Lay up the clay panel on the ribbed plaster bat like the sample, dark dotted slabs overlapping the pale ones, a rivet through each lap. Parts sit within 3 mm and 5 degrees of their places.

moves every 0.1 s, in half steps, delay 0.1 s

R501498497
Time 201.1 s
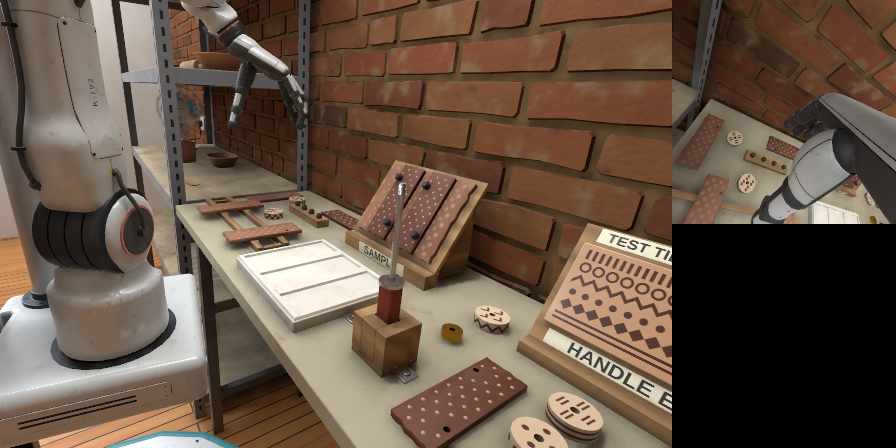C519 R458518493500600500592500539136t521484675i530648677m506649678r482650673l460647646e418460373

Rt500498500i500503499m500501500
Rt500488495i500511494m500508495r500504498l500501499
Rt499477488i500525485m500514490r500508494l499508495
Rt500470480i500531475m500527481r500526481l499516489
Rt501475481i500526475m500524480r500531477l497526478
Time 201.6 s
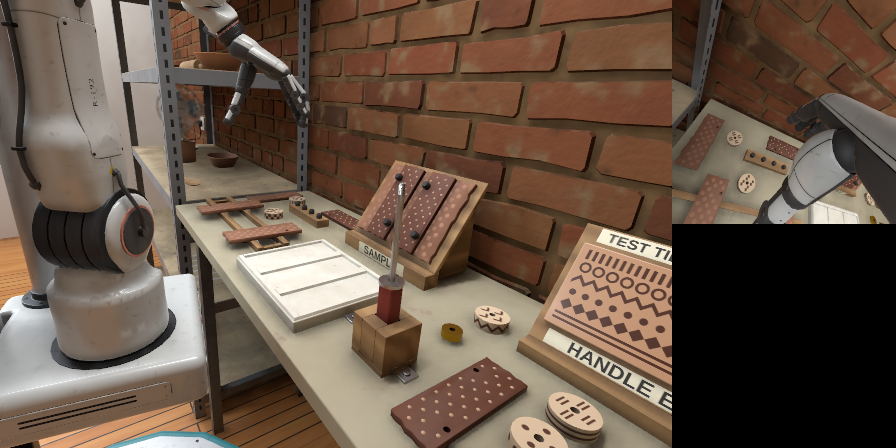C519 R458518493500600500592500539136t521462664i530670664m506664668r482660666l460654642e418460373

Rt499485486i500514483m500515486r500526478l496525476
Rt497494493m500509490r500512487
Rt498498496m500507493r500504494l498509489
Rt501499498l499505493
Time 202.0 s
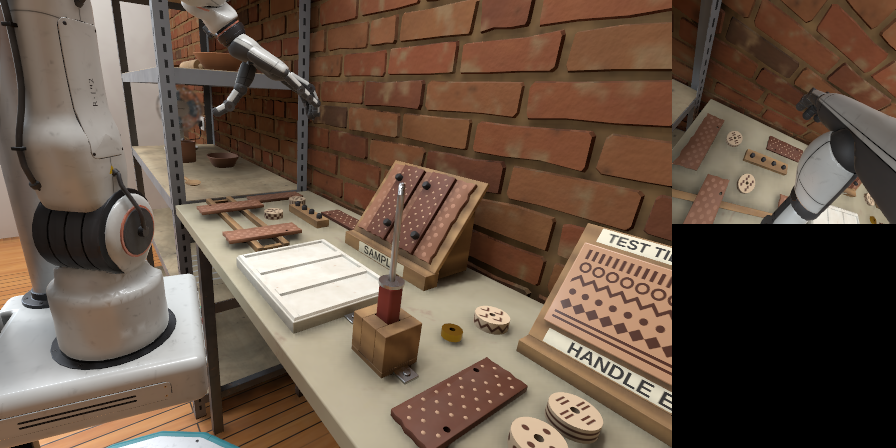C519 R458518493500600500592500539136t519448650i530684648m505683651r482685644l456676620e418460373

B496501500
B485503500
B471506500
B458508500
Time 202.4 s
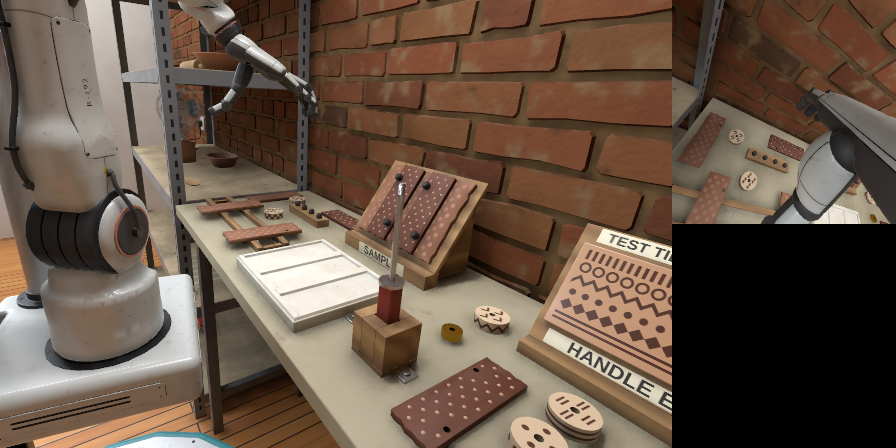C519 R452519492499600499592501539136t521447649i530684647m505685648r482686643l456678618e412460372

B448510500
B443511500
B442512499
B445511499
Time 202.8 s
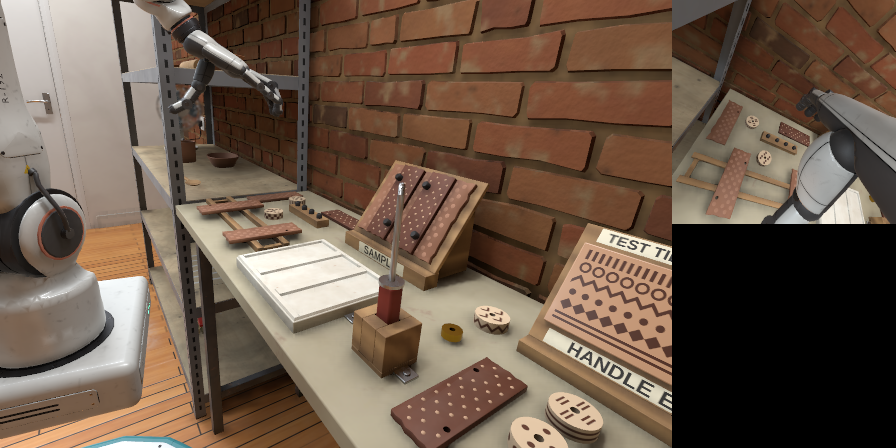C519 R428518487500600500592501539136t521447649i530684647m505685648r482686643l456678618e389460367

B452510500
B462507500
B475505500
hold
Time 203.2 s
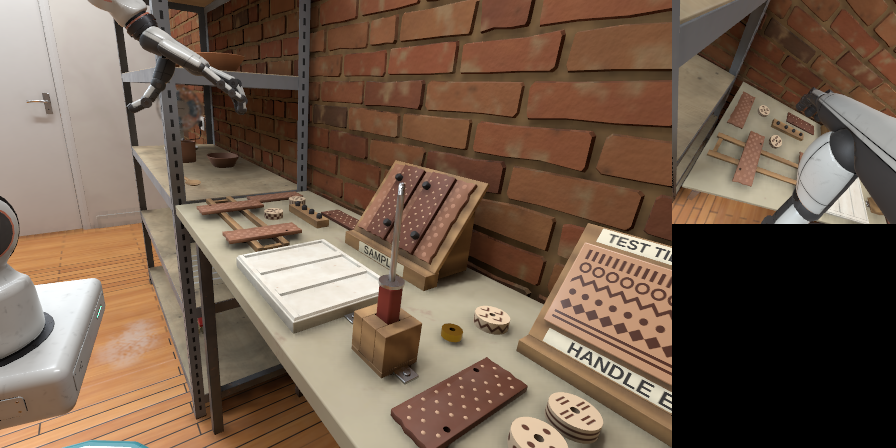C519 R411518484500600500592500538136t521447649i530684647m505685648r482686643l456678618e371460363

hold
hold
hold
hold
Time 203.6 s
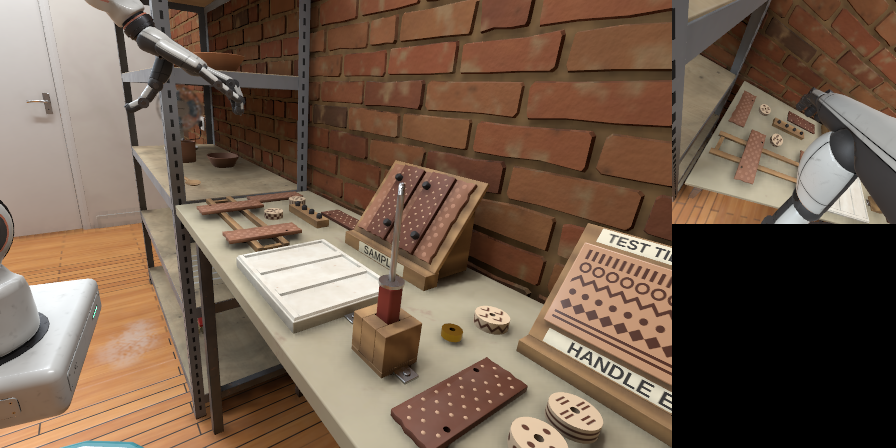C519 R411518484500600500592500538136t521447649i530684647m505685648r482686643l456678618e371460364

hold
hold
R522498495t500503502i500497503m500497503r500497503l501496505
R546498493500498500500t500509506i500492509m500491509r500492509l503491510
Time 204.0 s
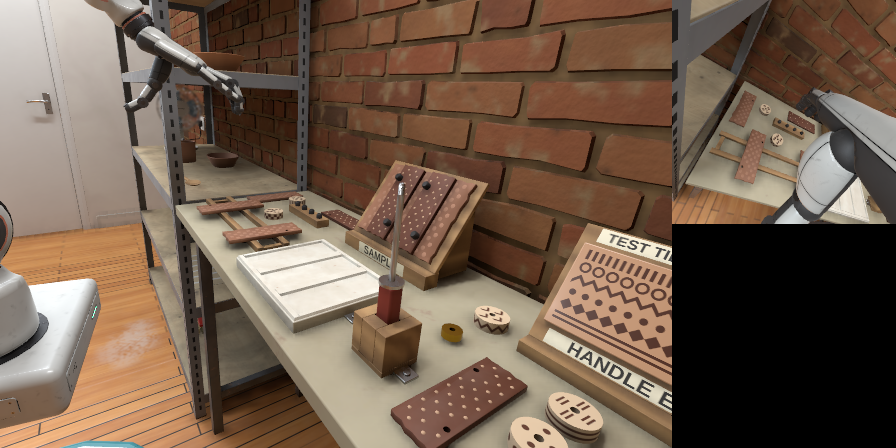C519 R414518484500600499592500539136t521449650i530683649m505684650r482684645l457675622e371460364

R575500490498496501500t500511511i500488512m500488512r500488512l503488513
R594500490497496499500t500512512i500488512m500488512r500488512l502494506
R605502493499496498500t501511509i500488511m500488511r500488511l500496503
R606504497499494496500t501509505i500495504m500495504r500495504
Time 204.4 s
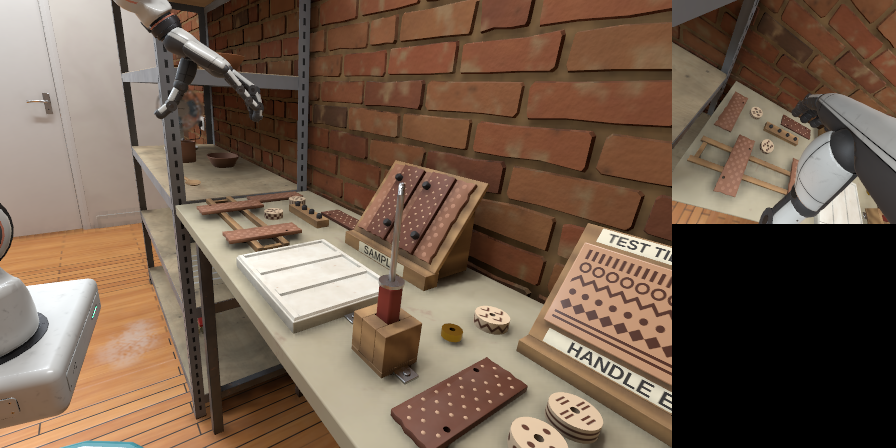C519 R434519483499600497591502542136t521463663i530668664m505669665r482669660l461661636e372460367

R606514503499494496500t500501500i500495504m500495504r500495504
R602524515501496496500
R593540533499494496500
R577552549499494496500t500499500
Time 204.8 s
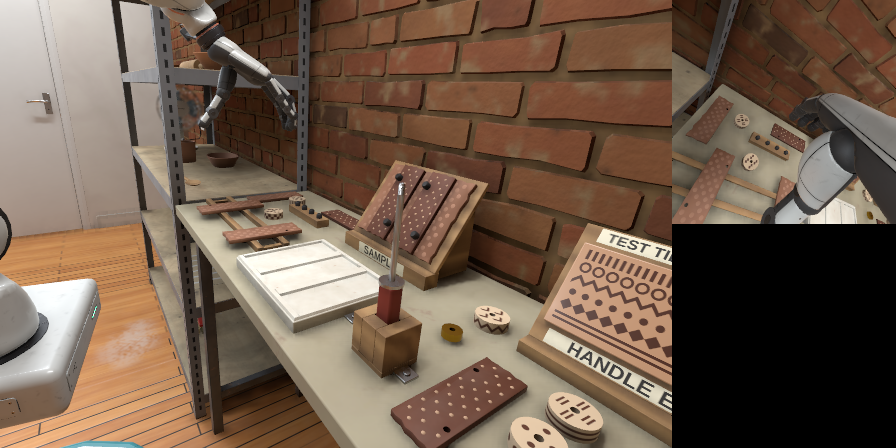C519 R453524486500600496589502546136t521463662i530665666m506666667r482666662l461659638e378461378

R553564560501494496500t500501501
R533570569501496496500
R514572575501496496500t500503501
R500576578501496496500t500501500i500499500
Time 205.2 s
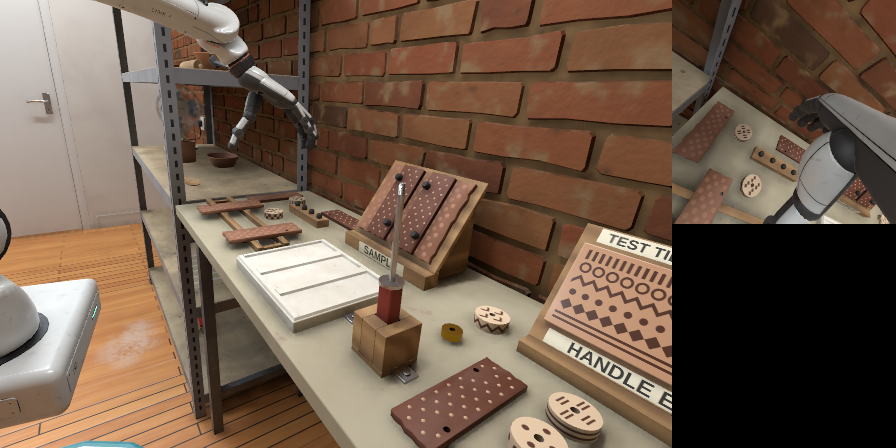C519 R462539501501600494587502549136t521465664i530665667m506666667r482666662l461659638e386465393

R492574578501496496500t500504502i500497501m500498500
R487574578501496497500t500502501i500500499m501500500
R484574579501496497500m500501500
R483572577501496497500i500502499m500501500
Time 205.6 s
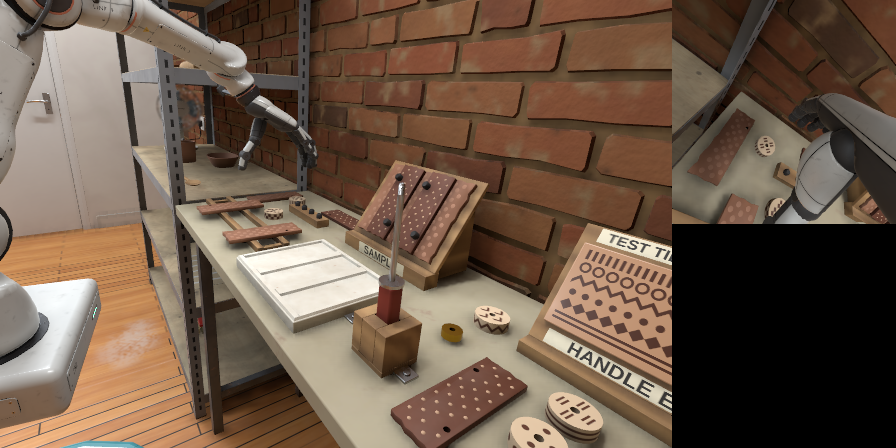C519 R460555518503600493585502552136t521468665i530664666m506665667r482666662l461659638e391472407

R486566572
R489558563502496499500
R490542545
R490524528
